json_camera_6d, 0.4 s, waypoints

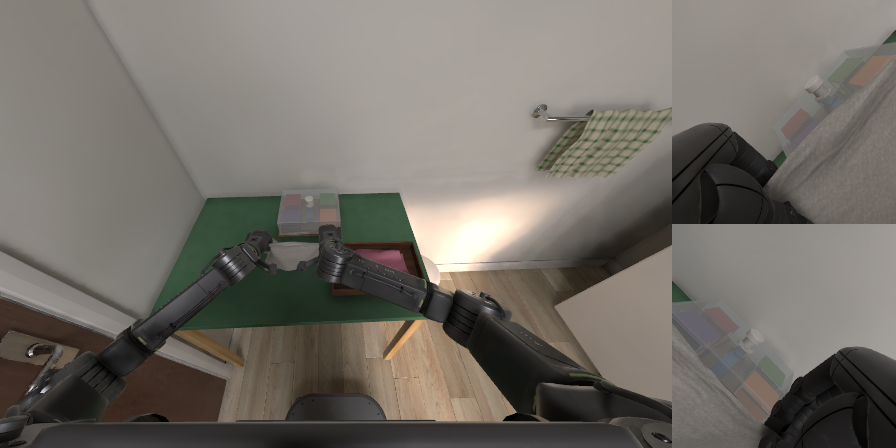R -31 56 691, -1 34 94, -12 -93 34, 0, tips 15 33 102, 18 44 104, 6 39 106, -10 38 102, -24 40 92. L -212 75 707, -1 39 92, -8 92 -39, 0, tips 11 -35 106, 19 -44 106, 1 -42 107, -11 -38 102, -24 -40 92. Base. Head 0 49. Camera 719, 0 -66 -75
{"right": {"position": [-0.031, 0.056, 0.691], "rotation": [-0.992, 0.111, -0.051, -0.122, -0.933, 0.339], "gripper": 0.000, "thumb": [0.015, 0.033, 0.102], "index": [0.018, 0.044, 0.104], "middle": [0.006, 0.039, 0.106], "ring": [-0.010, 0.038, 0.102], "little": [-0.024, 0.040, 0.092]}, "left": {"position": [-0.212, 0.075, 0.707], "rotation": [0.996, 0.082, -0.020, -0.083, 0.919, -0.385], "gripper": 0.000, "thumb": [0.011, -0.035, 0.106], "index": [0.019, -0.044, 0.106], "middle": [0.001, -0.042, 0.107], "ring": [-0.011, -0.038, 0.102], "little": [-0.024, -0.040, 0.092]}, "base": [0.000, 0.000, 0.000], "head": [-0.001, 0.851]}

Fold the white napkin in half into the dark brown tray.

{"right": {"position": [-0.028, 0.051, 0.687], "rotation": [-0.993, 0.109, -0.053, -0.120, -0.939, 0.322], "gripper": 0.000, "thumb": [0.015, 0.046, 0.097], "index": [0.017, 0.038, 0.101], "middle": [0.004, 0.032, 0.102], "ring": [-0.010, 0.038, 0.102], "little": [-0.023, 0.040, 0.092]}, "left": {"position": [-0.212, 0.054, 0.683], "rotation": [0.998, 0.063, -0.007, -0.062, 0.944, -0.325], "gripper": 0.000, "thumb": [0.015, -0.062, 0.094], "index": [0.016, -0.027, 0.098], "middle": [0.004, -0.032, 0.102], "ring": [-0.011, -0.039, 0.102], "little": [-0.023, -0.040, 0.092]}, "base": [0.000, 0.000, 0.000], "head": [-0.002, 0.851]}
